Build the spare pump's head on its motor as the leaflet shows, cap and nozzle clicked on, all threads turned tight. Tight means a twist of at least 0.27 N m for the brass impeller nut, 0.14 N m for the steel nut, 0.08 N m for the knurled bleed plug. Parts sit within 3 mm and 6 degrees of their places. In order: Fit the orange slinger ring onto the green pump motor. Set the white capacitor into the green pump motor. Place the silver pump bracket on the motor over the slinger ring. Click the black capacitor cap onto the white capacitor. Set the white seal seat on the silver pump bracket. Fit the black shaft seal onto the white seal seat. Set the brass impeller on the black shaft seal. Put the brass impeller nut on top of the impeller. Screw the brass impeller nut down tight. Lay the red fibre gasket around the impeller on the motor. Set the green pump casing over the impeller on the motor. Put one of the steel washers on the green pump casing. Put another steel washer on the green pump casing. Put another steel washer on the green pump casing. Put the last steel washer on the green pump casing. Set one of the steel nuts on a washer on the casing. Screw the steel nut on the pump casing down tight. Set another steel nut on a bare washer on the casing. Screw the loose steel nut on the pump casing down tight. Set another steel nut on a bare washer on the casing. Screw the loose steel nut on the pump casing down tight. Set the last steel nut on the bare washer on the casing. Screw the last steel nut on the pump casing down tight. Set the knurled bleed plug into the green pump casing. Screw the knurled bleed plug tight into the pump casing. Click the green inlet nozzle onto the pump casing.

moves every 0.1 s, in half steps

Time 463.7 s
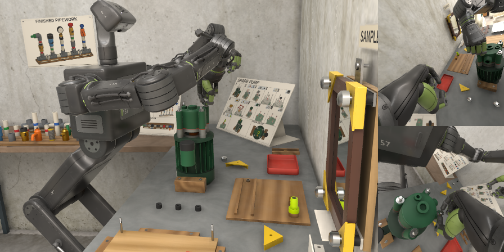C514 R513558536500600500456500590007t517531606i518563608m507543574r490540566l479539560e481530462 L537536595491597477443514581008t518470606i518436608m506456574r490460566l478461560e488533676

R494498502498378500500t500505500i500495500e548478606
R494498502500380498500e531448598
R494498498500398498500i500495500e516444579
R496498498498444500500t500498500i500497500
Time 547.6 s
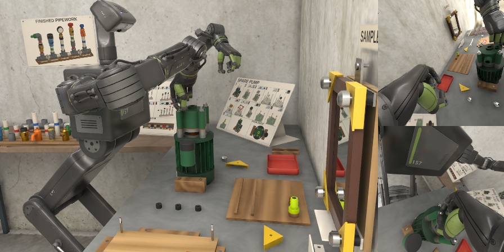C514 R490558522500600499464501593007t518531607i518563608m506543574r490540566l479539560e461524441 L536536595491597477443514581008t518470606i518436608m506456574r490460566l478461560e488533676

R496498500500378500500t500505500i500495500
R496498500500380498500e577506584
R494500500498384498500i501495500
R496500498498424498500i500499500
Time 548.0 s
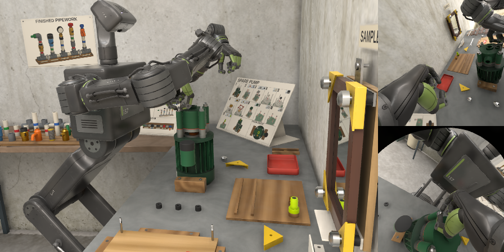C514 R490557523499600500405499531002t518534607i518559609m506543574r490540566l479539560e478527458 L537537595491597477443514581008t518470606i518436608m506456574r490460566l478461560e488533676

R498500498498476500500t500500498i501497498
R498500496498540498500t500503497i501495497m500500497r500500497l500500498e480492473
R498500496498592498500t500505496i501492495
R500498496500616500500i501493496m500500497l501500497e434490422
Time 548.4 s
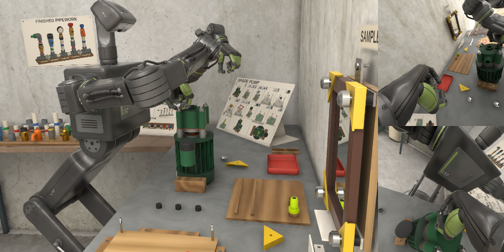C514 R490558523499600499419500558001t517534605i518559608m506543571r490540564l479539558e475527454 L536536595491597477443514581008t518470606i518436608m506456574r490460566l478461560e488533676

R502498496500622500500t501507497i501492496m500500497r500500497l501500497
R502498496500624500500t501506498m500500497e412478425
R502498494502622500500m500500497r500500497l500500498
R500498494502616498500m500500497r500500497l500500498
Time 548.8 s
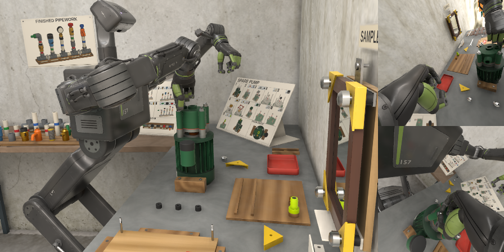C514 R490558522499600499494501600001t518535605i518559608m506543568r491540561l479539555e457523439 L536536595491597477443514581008t518470606i518436608m506456574r490460566l478461560e488533676

R500498494502610498500e420454466
R500498494502596500500m500500497r500501497l500500498
R498500496502576500500t500507497i502491496m500500497l500501498
R498502496500566500500
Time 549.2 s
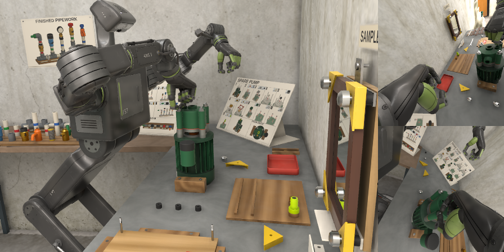C514 R490557522499600499556501583001t518535606i519558608m507543564r491541557l479540553e444514434 L536536595491597477443514581008t518470606i518436608m506456574r490460566l478461560e488533676

R498502496500562500500m500501498r499501499
R496502496500568500500r499501499l500501499e485446517
R496502496500578500500m500502499
R496502496500584500500
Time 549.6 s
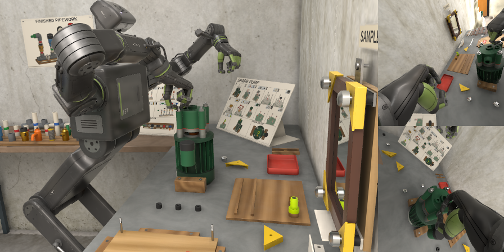C514 R490557521499600499590501544002t518535606i519558608m507545563r490542556l479541552e441503438 L536536595491597477443514581008t518470606i518436608m506456574r490460566l478461560e488533676

R496502496500592500500
R494502496500598500500e533414582
R494502496500604500500
R494502498500614500500e539416624
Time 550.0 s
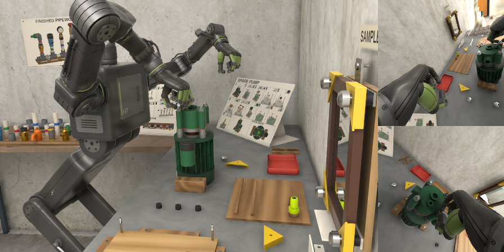C514 R490557521499600500596501472002t518535606i519558608m507545563r490542556l479541551e448486453 L536536595491597477443514581008t518470606i518436608m506456574r490460566l478461560e488533676

R494502498500620500500
R494502498498622500500
R496502498498622502500e532466614
R496502500500624502500
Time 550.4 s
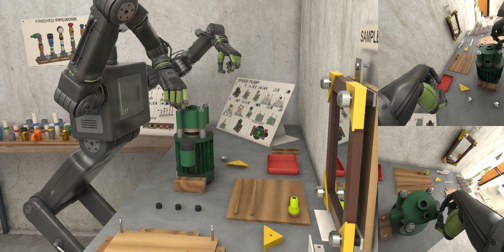C514 R489556521499600500549500413002t518534606i519558608m507545563r490542556l479541551e455475479 L536536595491597477443514581008t518470606i518436608m506456574r490460566l478461560e488533676

R496500500500600500500t501504498i500495498
R496500498500550500500t500501500i500499500
R498502498t500498500i500502500
Rt500496500i500505500
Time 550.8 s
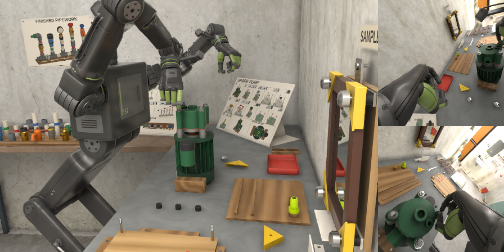C514 R489557522499600500506500400003t518534606i519558608m507545563r490542556l479541551e458474487 L536536595491597477443514581008t518470606i518436608m506456574r490460566l478461560e488533676

R498500498
Rt500498500m500499502r500499501l500499501
Ri499501500m500499505r500500502l500499503
Rm500499506r500499506
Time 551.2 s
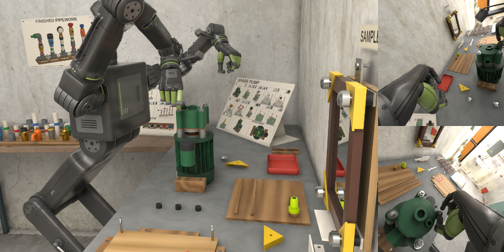C514 R489557522499600500506500400008t518531606i518563608m507544566r490541558l479540553e458474487 L536536595491597477443514581008t518470606i518436608m506456574r490460566l478461560e488533676

R498498498500496498500m500500506r500499505l500499506
R498500498500456498500m500500506r500499503
R500500496500410500500m500499505r500500502
R500498494500386500500r500500502e476512421
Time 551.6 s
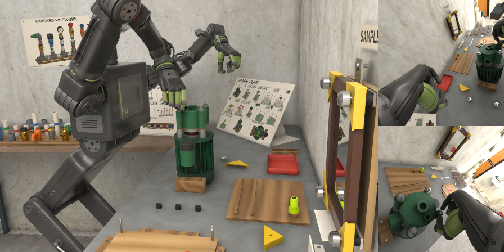C514 R489557521499600500547500412007t518531606i518563608m507544573r490541563l478539558e456475481 L536536595491597477443514581008t518470606i518436608m506456574r490460566l478461560e488533676

R500498494500382498500m500500502l501500501
R500498496500380498500r500500502l501500501
R502500498500382500500r500500502e465564378
R502498500500386500500r500500502
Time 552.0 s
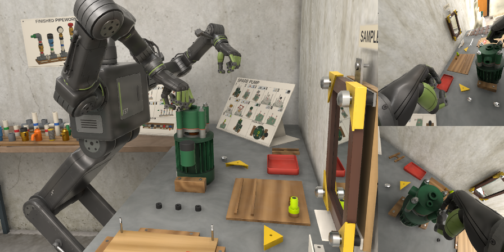C514 R490557521499600500598501481007t518531606i518563608m507544574r490540565l479539559e449484457 L536536595491597477443514581008t518470606i518436608m506456574r490460566l478461560e488533676

R502498500500394498500
R502498498500404498500e463582416
R502500498500410498500
R502498500500414500500
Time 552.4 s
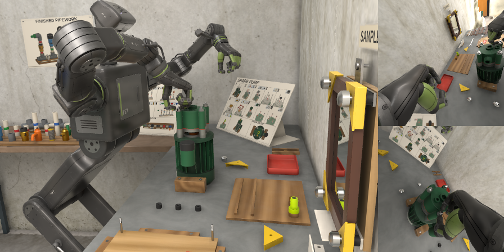C514 R490558521499600499587501550007t518531606i518563608m507544574r490540566l479539559e442501439 L536536595491597477443514581008t518470606i518436608m506456574r490460566l478461560e488533676

R500498500500422500500
R500498500502432498500e505546482
R500500498500438498500
R500500498500438500500
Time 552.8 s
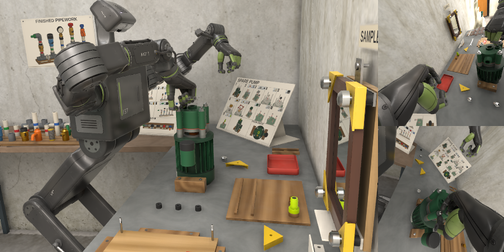C514 R491557521500600499552501585007t518531606i518563608m507544574r490540566l479539559e443512434 L536536595491597477443514581008t518470606i518436608m506456574r490460566l478461560e488533676

R498500500500426500500
R496502502498410500500e555542515
R496502504498398500500
R496502504498388500500e583534544
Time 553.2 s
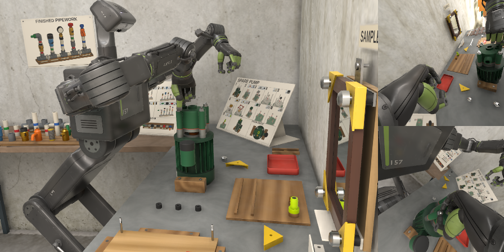C514 R490558522499600499487501599007t518531606i518563608m507544574r490540566l479539559e454521437 L536536595491597477443514581008t518470606i518436608m506456574r490460566l478461560e488533676

R496500502500382498500
R496498500500378498500e586518569
R496498500500378500500t500505500i501494499
R494498500498378500500e575504586
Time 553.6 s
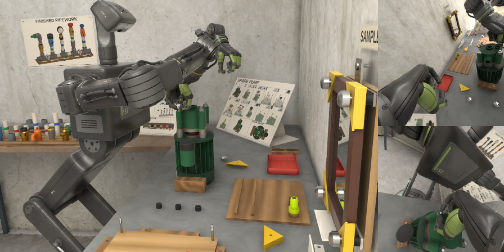C514 R490558523499600501415499552004t518533606i518560608m507544574r490540566l479539559e472526451 L537536595491597477443514581008t518470606i518436608m506456574r490460566l478461560e488533676

R494500500498396498500i500495500
R496498498498444498500t500501500i500501500
R498500498498502500500t500500499i500498499
R500500496498560500500t500503497i501495497m500500497r500500497l500500498e472494461
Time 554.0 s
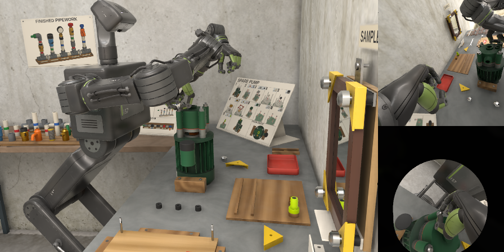C514 R490557523499600499404499529002t518534606i518559608m507544574r490540566l479539559e479527459 L537536595491597477443514581008t518470606i518436608m506456574r490460566l478461560e488533676

R500500496500600498500t500501498i500496498
R500498496500616498500t500503499i501495498m500500497r500500497l500500497e430486422
R502498496500620500500i501494497m500500497r500500497
R502500494500618500500t500504499i501493497m500500497r500500497l501500498e412478429
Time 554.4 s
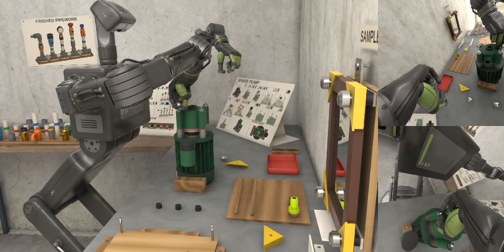C514 R490558522499600499458501591002t517535605i518559608m507544570r490540562l479539556e465524444 L536536595491597477443514581008t518470606i518436608m506456574r490460566l478461560e488533676

R500500494502616500500i501492496m500500497r500500497l501501498
R500498494502612500500t501505498m500500497r500500497l501501498
R500498494502608500500i502491496m500500497l500500498e422452470
R500498494500600498500t501506497i502491495m500500497r500501498l500500498
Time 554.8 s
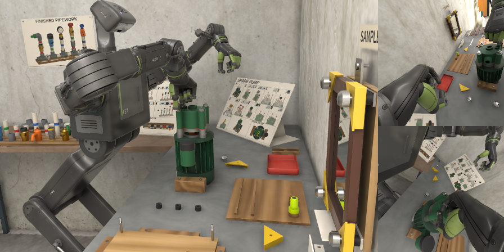C514 R491557522499600499536501593001t518535606i518558608m507544566r490540559l479540554e448517435 L536536595491597477443514581008t518470606i518436608m506456574r490460566l478461560e488533676

R496502494500592500500i502491495m500500497r500501498l500500498
R496502494502588500500l500501498
R494502494502588500500m500501498r500501498
R494502496500588500500
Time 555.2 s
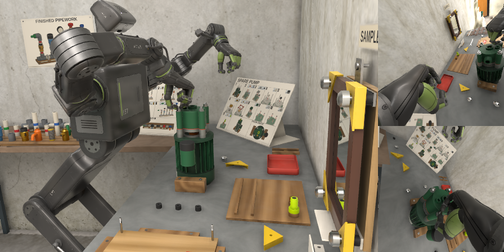C514 R490557521499600500585501552002t518535606i519558608m507545563r490542557l479541552e441505436 L536536595491597477443514581008t518470606i518436608m506456574r490460566l478461560e488533676

R494502496500592500500r500501499l500501499e515418555
R494502496500596500500
R494502498500600500500
R494502498498608500500e539414618
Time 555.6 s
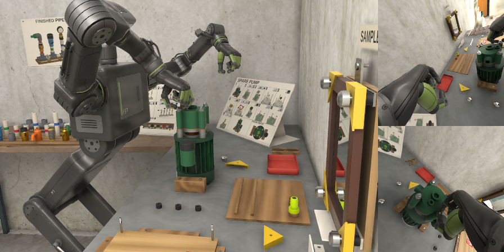C514 R490557521499600500598501483002t518535606i519558608m507545563r490542556l479542551e446488451 L536536595491597477443514581008t518470606i518436608m506456574r490460566l478461560e488533676

R494502498498616500500
R494502500498618500500e533438630
R496502500500600500500t500504498i501494497
R496500500500554500500t500501500i500499500
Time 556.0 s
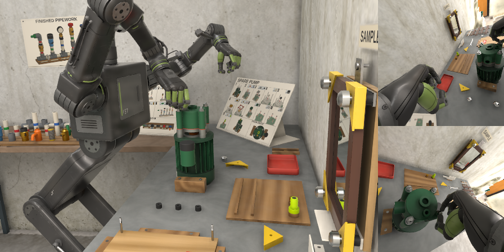C514 R489557521500600500559500420002t518534606i519558608m507545563r490542556l479542551e453475475 L536536595491597477443514581008t518470606i518436608m506456574r490460566l478461560e488533676

Rt501498500i500502500
R498502498t501495502i500504500
Rt501496500
Rt499498500i499503500m500499504r500500503l500500502
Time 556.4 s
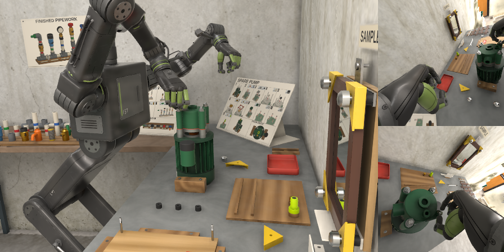C514 R489557521499600500558500418008t518531606i519562608m507545563r490542556l479542551e453475477 L536536595491597477443514581008t518470606i518436608m506456574r490460566l478461560e488533676

Rm500500506r500499504l500499503
Rm500500506r500497505l500498506
R498498498500498500500m499500506r500499506
R500498498498472498500m499499505l500500503
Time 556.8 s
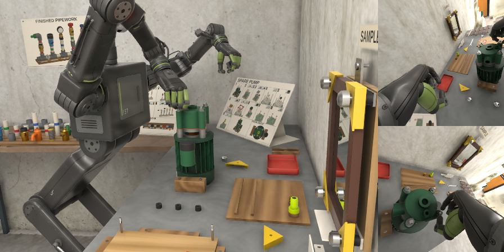C514 R489557521499600500560500420008t517531606i518563608m506544571r490540563l478540557e453475477 L536536595491597477443514581008t518470606i518436608m506456574r490460566l478461560e488533676

R500498498498438498500m500499504r500501503l500500502
R500498496500420498500m500500502r500500502l500500502
R500498496500414498500m500500501e473536411
R500500496500414496500m500500501r500499501
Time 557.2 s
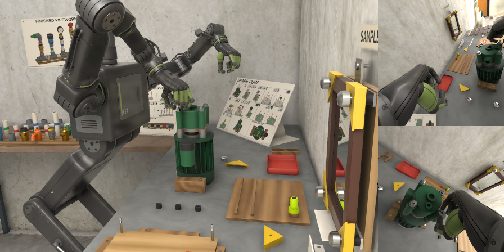C514 R490557521501600499594499467008t517531606i518563608m506544574r490541565l478540559e449480462 L536536595491597477443514581008t518470606i518436608m506456574r490460566l478461560e488533676

R500500498500412496500
R500500500500414498500r500500501l501499501
R502498498500416496500e464572422
R502498498500442496500
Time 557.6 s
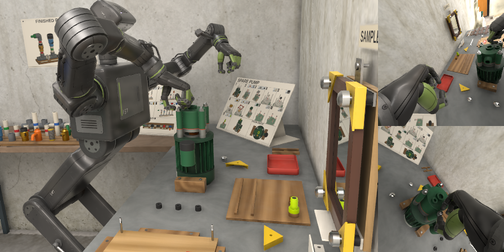C514 R490557521503600500596497528007t517531606i518563608m506543574r490540566l479539560e442495443 L536536595491597477443514581008t518470606i518436608m506456574r490460566l478461560e488533676

R500498498500476498500
hold
hold
hold
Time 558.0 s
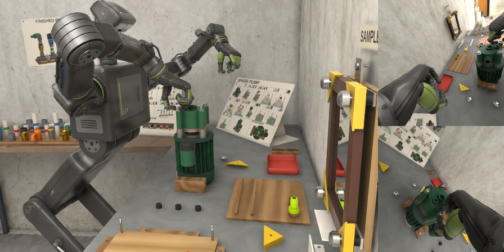C514 R490557521503600500594497533007t517531606i518563608m506543574r490540566l479539560e441497441 L536536595491597477443514581008t518470606i518436608m506456574r490460566l478461560e488533676

hold
R498502496
R498504498t500505500i500495500
R498504500
Ri500495500
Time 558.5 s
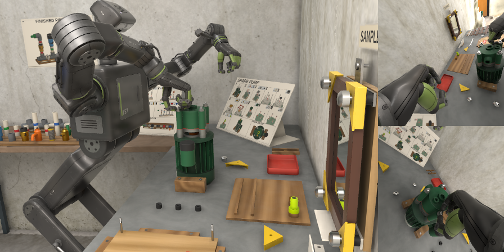C514 R490558521503600500595497532003t517534606i518560608m506543574r490540566l479539560e441498441 L536536595491597477443514581008t518470606i518436608m506456574r490460566l478461560e488533676

R498500498t500498500i500499499
Rt501507496i502491495m500500499r500500498l500500499
Rt502516491i503484489m500500497r500500497l500500497
Rt503522486i505479485
Ri504479485m500500497r500500497l501500497
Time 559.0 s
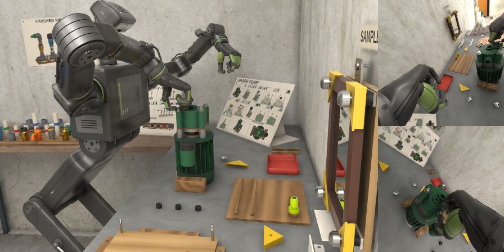C514 R490558521503600500595497532001t518535606i520558608m506544572r491540564l479539557e441498441 L536536595491597477443514581008t518470606i518436608m506456574r490460566l478461560e488533676

Rt503523485i504477484m500500497r500500497l501501497
Rm500500497
Rm500500497r500500497l500500498
R498500498500508500500t504523484m500500497r499500497l500500498
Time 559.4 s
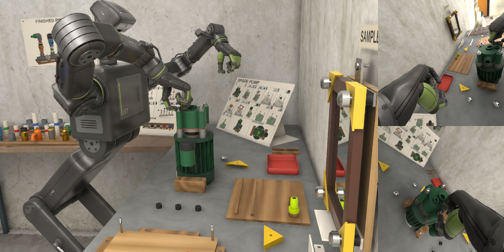C514 R490558521503600500595497532001t517535606i518558608m506544568r491540561l479540555e441498441 L536536595491597477443514581008t518470606i518436608m506456574r490460566l478461560e488533676

R498502496500540502500
R496502496500576502500m500500497r500501497l500501498
R496502498500600502500e542412606
R496502498500612500500
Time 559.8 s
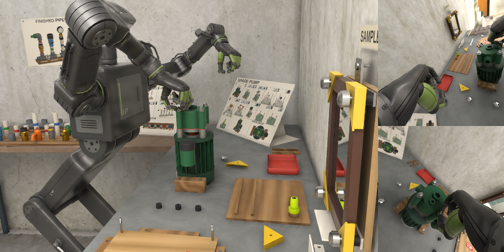C514 R490558521502600499599498486001t516535607i518558608m506544565r490541557l479540552e447486454 L536536595491597477443514581008t518470606i518436608m506456574r490460566l478461560e488533676

R496502496498588498500m500501498r499501499l500501499
R496502496498542498500
R496502494500512500500
Rr500502499l500501499
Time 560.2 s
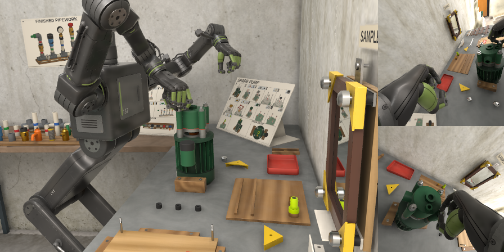C514 R490558521503600498586496449001t515535607i518558609m506545563r490542557l478541551e452479467 L536536595491597477443514581008t518470606i518436608m506456574r490460566l478461560e488533676

hold
R496502496500532500500
R496502496500580502500e523472585
R494502496500582502500
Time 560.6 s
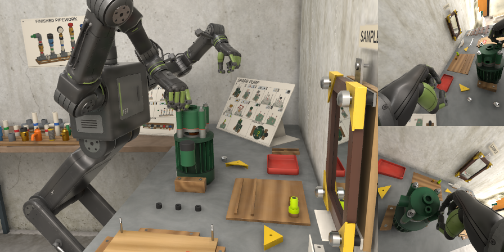C514 R490557521502600497570497428002t514535607i519558609m506545563r490543556l478542551e454476475 L536536595491597477443514581008t518470606i518436608m506456574r490460566l478461560e488533676

R494502496498544500500
Rt509523483
hold
Rt510524485i505478484
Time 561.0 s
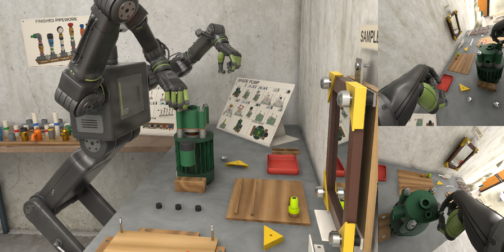C514 R490557522502600496555496417002t512535607i519558609m506545563r490543556l478542551e455474480 L537537595491597477443514581008t518470606i518436608m506456574r490460566l478461560e488533676

Rt504512493i502488493
Rt497500500i501500500
Rt496498500i500503500
Rt496495500i500505500
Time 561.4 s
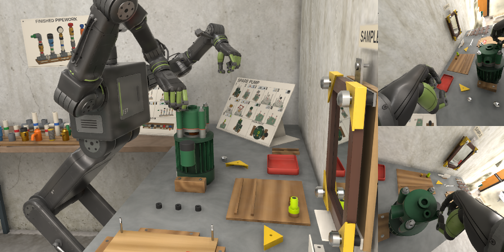C514 R489558521502600496555496417003t514534606i519559608m506545563r490543556l478542551e455474480 L536536595491597477443514581008t518470606i518436608m506456574r490460566l478461560e488533676

Rt498495501
Rt501497500i500503500m500500501r500499501l500500501
Rt503500500m500499505r500498504l500498504
Rt504501500i499500500m500498507l501497504
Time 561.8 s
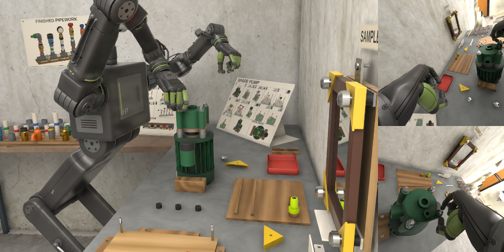C514 R489558521501600496555496416009t513530607i518563608m506544564r490542557l478542552e455474480 L536536595491597477443514581008t518470606i518436608m506456574r490460566l478461560e488533676

R500488498t503501500m500499508r500498506l500499503
R500474498t502501500m500500506r500500504l501498503
R500464498i500500499m500501504r500500504l501498503
R498464498t501500499m500500502r500501503
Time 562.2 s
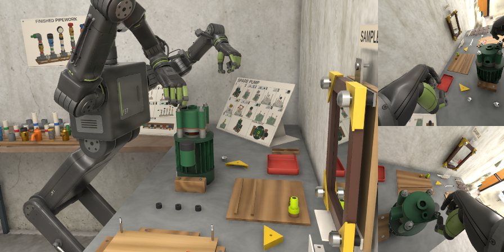C514 R489553521501600496555496416007t516531607i518563608m506543573r490541563l479538556e453474479 L536536595491597477443514581008t518470606i518436608m506456574r490460566l478461560e488533676

R498472500r500500502l500500502
Rt501500500m500500501r500500502
hold
Rr500499501l500501501
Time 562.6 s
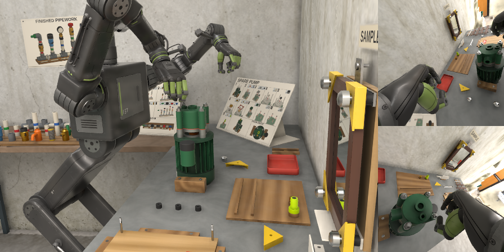C514 R489550521501600496555496416008t517531607i518563608m507543574r490541566l478538558e451473478 L536536595491597477443514581008t518470606i518436608m506456574r490460566l478461560e488533676

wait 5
Ri500500501
Rt500496505i499505507m499500505
Rt500484514i499517515m498507525
Rt501472517i501532516m498531545
